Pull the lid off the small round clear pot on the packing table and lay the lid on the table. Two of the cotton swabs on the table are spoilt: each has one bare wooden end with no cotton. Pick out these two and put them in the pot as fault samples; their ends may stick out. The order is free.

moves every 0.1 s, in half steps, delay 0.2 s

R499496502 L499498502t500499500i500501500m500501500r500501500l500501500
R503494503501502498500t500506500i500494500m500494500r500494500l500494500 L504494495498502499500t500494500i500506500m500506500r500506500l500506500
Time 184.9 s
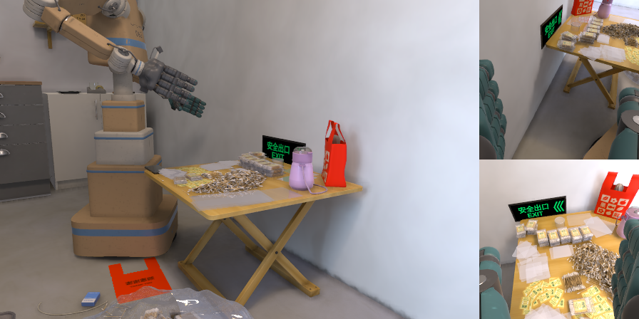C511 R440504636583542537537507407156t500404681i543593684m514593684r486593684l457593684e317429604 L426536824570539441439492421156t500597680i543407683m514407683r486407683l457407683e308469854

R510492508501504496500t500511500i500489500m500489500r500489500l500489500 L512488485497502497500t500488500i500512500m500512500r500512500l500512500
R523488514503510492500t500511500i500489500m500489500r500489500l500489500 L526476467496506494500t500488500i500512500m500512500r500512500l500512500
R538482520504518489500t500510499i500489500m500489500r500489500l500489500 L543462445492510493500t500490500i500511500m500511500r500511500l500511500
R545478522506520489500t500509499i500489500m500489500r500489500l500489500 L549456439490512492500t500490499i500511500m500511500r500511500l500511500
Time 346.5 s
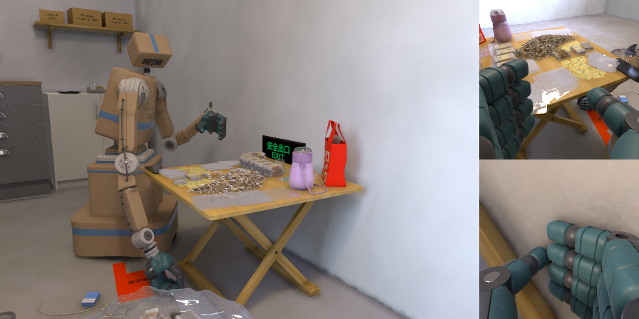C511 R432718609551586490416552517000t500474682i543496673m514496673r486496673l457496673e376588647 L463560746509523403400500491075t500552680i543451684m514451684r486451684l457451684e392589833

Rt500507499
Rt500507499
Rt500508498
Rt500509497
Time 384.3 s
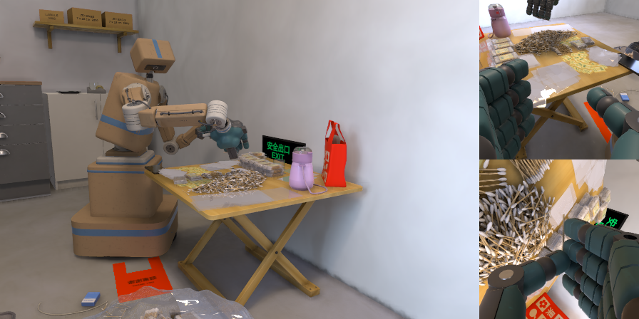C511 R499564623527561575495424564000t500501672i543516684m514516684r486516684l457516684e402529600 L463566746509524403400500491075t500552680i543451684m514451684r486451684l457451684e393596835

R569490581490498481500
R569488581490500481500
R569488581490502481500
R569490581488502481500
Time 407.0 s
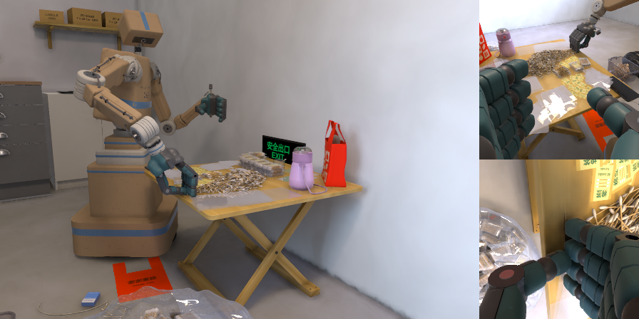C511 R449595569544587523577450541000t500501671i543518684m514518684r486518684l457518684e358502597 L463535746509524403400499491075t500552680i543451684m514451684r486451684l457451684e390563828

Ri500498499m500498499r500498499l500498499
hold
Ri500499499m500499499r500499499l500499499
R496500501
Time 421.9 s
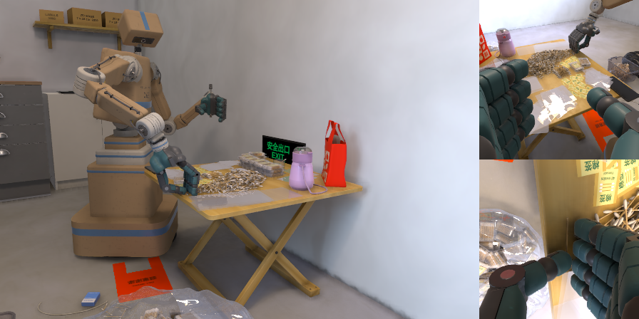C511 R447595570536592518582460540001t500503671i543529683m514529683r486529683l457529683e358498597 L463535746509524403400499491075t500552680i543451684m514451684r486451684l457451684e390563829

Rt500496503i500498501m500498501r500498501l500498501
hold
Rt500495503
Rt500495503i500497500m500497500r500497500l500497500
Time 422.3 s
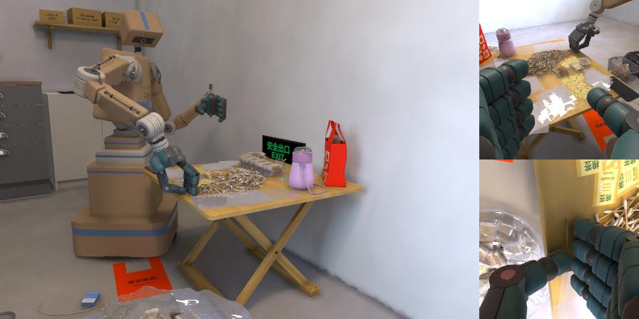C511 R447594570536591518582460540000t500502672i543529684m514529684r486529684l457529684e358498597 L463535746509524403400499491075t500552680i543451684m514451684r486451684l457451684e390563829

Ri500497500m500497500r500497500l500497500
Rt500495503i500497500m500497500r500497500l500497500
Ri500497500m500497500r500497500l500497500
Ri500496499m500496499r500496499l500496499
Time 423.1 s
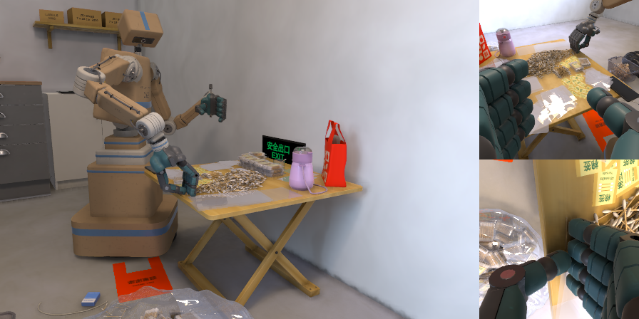C511 R447594570536591518582459540000t500502672i543522683m514522683r486522683l457522683e358498597 L463535746509524403400499491075t500552680i543451684m514451684r486451684l457451684e390563828

hold
hold
hold
hold
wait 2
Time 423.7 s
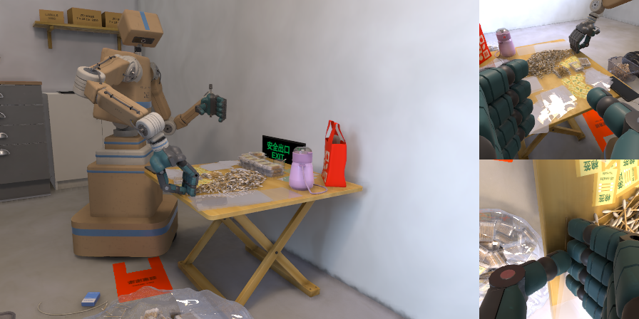C511 R448594570536591518582459540000t500502672i543522683m514522683r486522683l457522683e358498597 L463535746509524403400499491075t500552680i543451684m514451684r486451684l457451684e390563828

Ri500498500m500498500r500498500l500498500
hold
Rt500496502
Rt500496502i500498500m500498500r500498500l500498500
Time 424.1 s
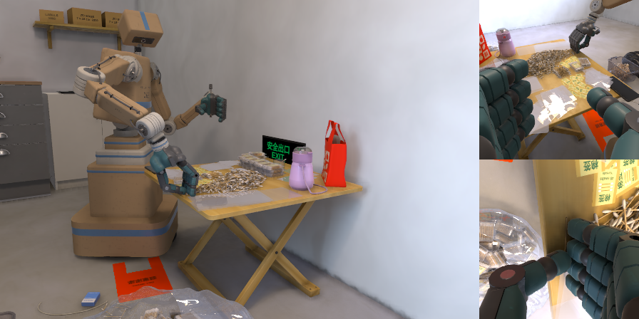C511 R448594570536591518582459540000t500502672i543521683m514521683r486521683l457521683e358498597 L463535746509524403400499491075t500552680i543451684m514451684r486451684l457451684e390563828

hold
hold
Rt500497501i500498500m500498500r500498500l500498500
hold
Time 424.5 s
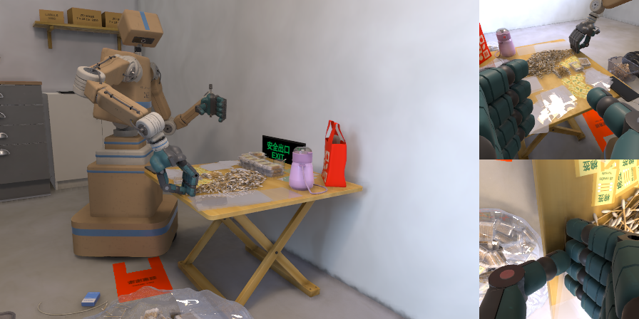C511 R448594570537591518582459540000t500501672i543519683m514519683r486519683l457519683e358498597 L463535746509524403400499491075t500552680i543451684m514451684r486451684l457451684e390563828

Rt500498501
Rt500499501i500498500m500498500r500498500l500498500
Rt500501500
hold
Rt500503500i500498500m500498500r500498500l500498500
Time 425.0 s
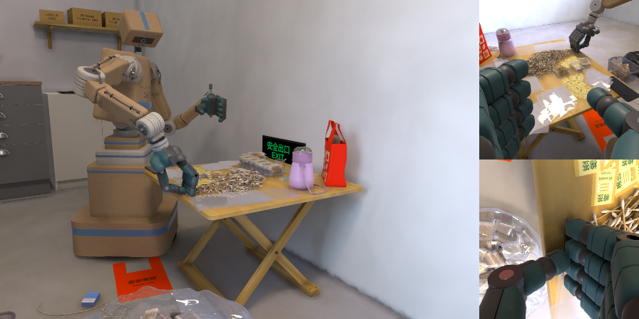C511 R448594570537591518582459540000t500500673i543518684m514518684r486518684l457518684e358498597 L463535746509524403400499491075t500552680i543451684m514451684r486451684l457451684e390563828

Rt500506496
Ri500498500m500498500r500498500l500498500
Ri500497499m500497499r500497499l500497499
Rt500506496
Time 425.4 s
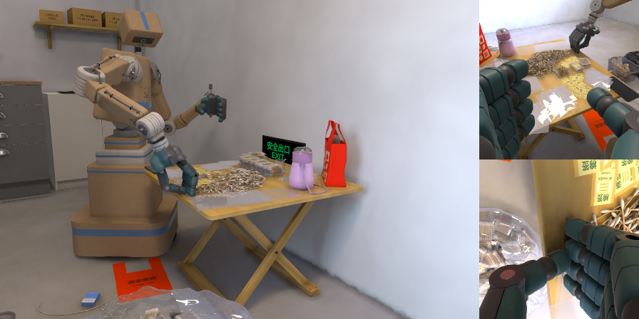C511 R448594570537591518582459540000t500502672i543518684m514518684r486518684l457518684e358498597 L463535746509524403400499491075t500552680i543451684m514451684r486451684l457451684e390563828

hold
hold
Rt500504497
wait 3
R496500501
R496498501
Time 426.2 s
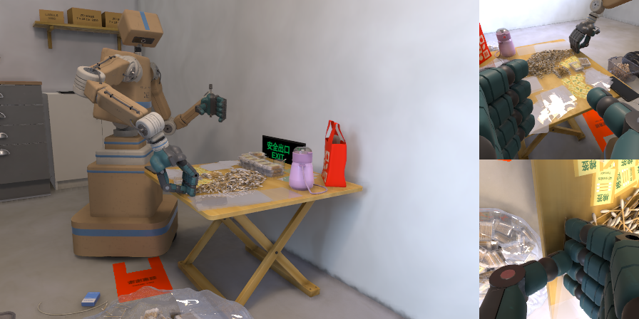C511 R448594570537591518582459540000t500503671i543518684m514518684r486518684l457518684e358498597 L463535746509524403400499491075t500552680i543451684m514451684r486451684l457451684e390563828

R496496501
R495492502i500499500m500499500r500499500l500499500
R495490502
R497488501i500499499m500499499r500499499l500499499
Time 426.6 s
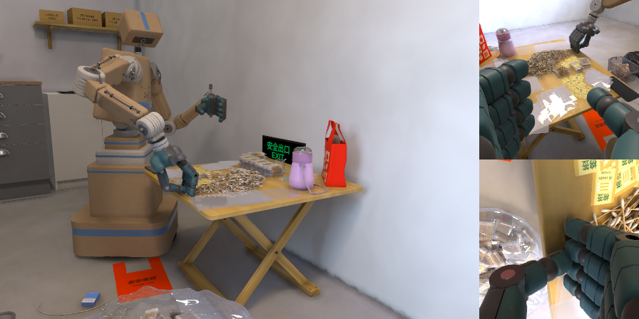C511 R448594570537591518582459540000t500503671i543518684m514518684r486518684l457518684e358498597 L464535746509524403400499491075t500552680i543451684m514451684r486451684l457451684e390563828

R497486501t500503498i500498499m500498499r500498499l500498499
R497484501
R499482502i500497499m500497499r500497499l500497499
R499484504
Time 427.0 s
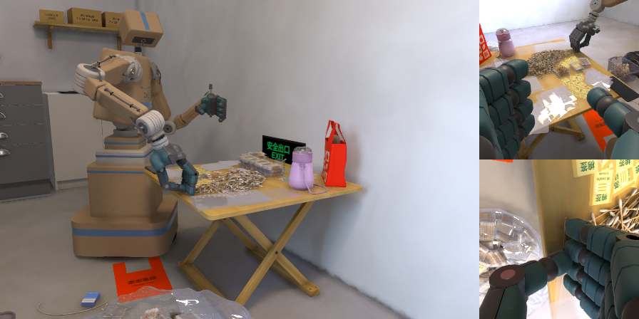C511 R447592570536592518582460540000t500503671i543518684m514518684r486518684l457518684e358496596 L463535746509524403400499491075t500552680i543451684m514451684r486451684l457451684e390563829

R497488503
hold
hold
R497496501
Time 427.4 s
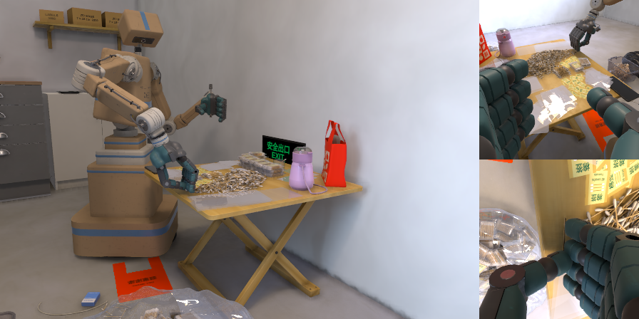C511 R448590570536592518582460540000t500503671i543518683m514518683r486518683l457518683e358493596 L463535746509524403400499491075t500552680i543451684m514451684r486451684l457451684e390563829

hold
hold
hold
hold
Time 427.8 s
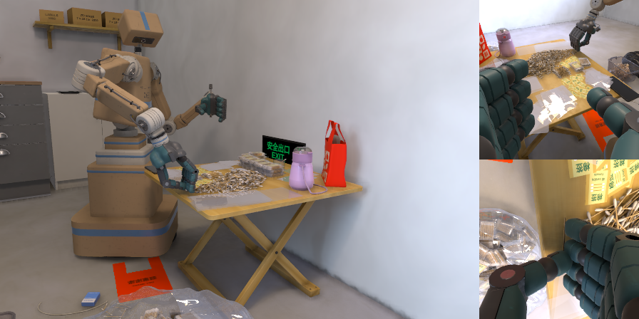C511 R448590570536591518582460540000t500503671i543518683m514518683r486518683l457518683e358493596 L463535746509524403400499491075t500552680i543451684m514451684r486451684l457451684e390563829

hold
R506484508501496498500
R517470517501490498500
R537458534499484497500
R554454551499480496500
R565456563500480494500
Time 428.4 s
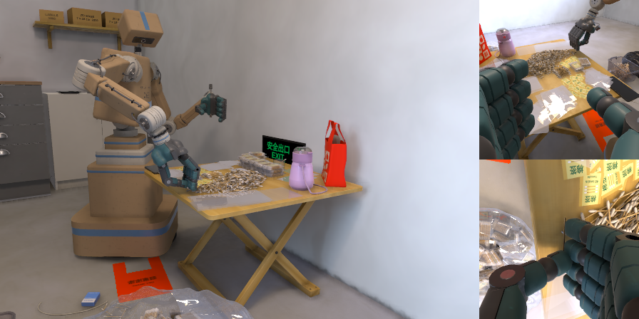C511 R450588572536591519580459543000t500503671i543518683m514518683r486518683l457518683e360492596 L463534746509524403400499491075t500552680i543451684m514451684r486451684l457451684e390563829

R569462569501480492500
R570468571500480489500
R570472571498482489500
R570476571498482489500
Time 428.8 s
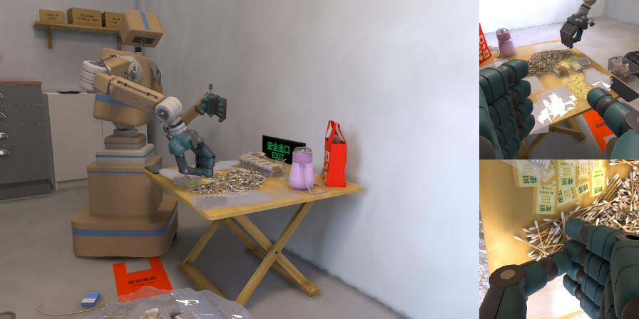C511 R464579584537590525571456555000t500503671i543518683m514518683r486518683l457518683e365493596 L464535746509524403400499491075t500552680i543451684m514451684r486451684l457451684e390563829

R572476574498482487500
R572478574496482486500
R569478575496482488500
R567478574496484488500
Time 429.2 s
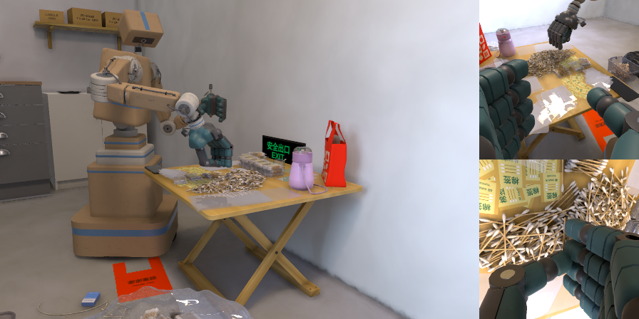C511 R482574602541587529557451566000t500503671i543518683m514518683r486518683l457518683e376507599 L464535746509524403400499491075t500552680i543451684m514451684r486451684l457451684e390563829

R569476575496484486500
R569478575495484485500
R569478575494484487500
R569478575496484488500
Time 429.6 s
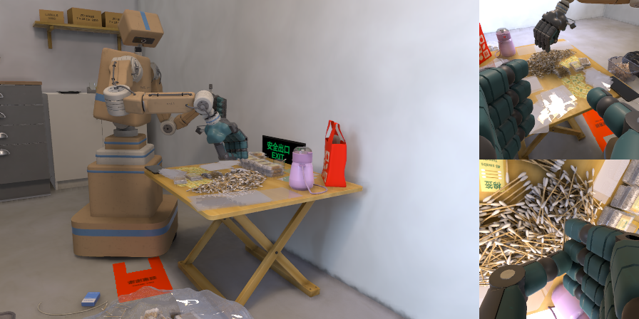C511 R497571617544584532545449573000t500503671i543518683m514518683r486518683l457517683e384515604 L464535746509524403400499491075t500552680i543451684m514451684r486451684l457451684e390563829

R566478576496484488500
R565480576495486490500
R566480576493486489500
R566480578494486487500
